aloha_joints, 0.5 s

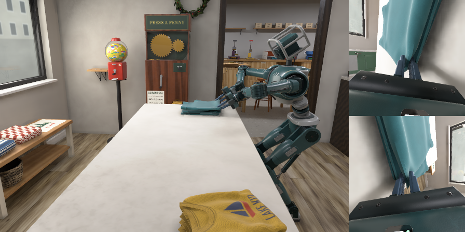R joints 96 45 -112 128 -157 65 9, 500 -110 854, 80 19 -57, 57 3 82, 14. L joints 89 42 -104 129 -158 77 10, 492 110 853, 82 -9 -56, -56 -3 -82, 12. Torso joints 268. Base. Camera 572 1932 1296, 13 -95 -27, -99 -13 0
[1.545, 0.734, -1.824, 2.258, -2.759, 1.347, 0.181, 0.11, 1.670, 0.779, -1.949, 2.237, -2.739, 1.132, 0.162, 0.12, 0.268, 0.000, 0.000, 0.000]

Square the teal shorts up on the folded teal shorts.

[1.589, 0.732, -1.832, 2.253, -2.717, 1.336, 0.180, 0.31, 1.709, 0.775, -1.959, 2.234, -2.705, 1.119, 0.158, 0.31, 0.266, 0.000, 0.000, 0.000]
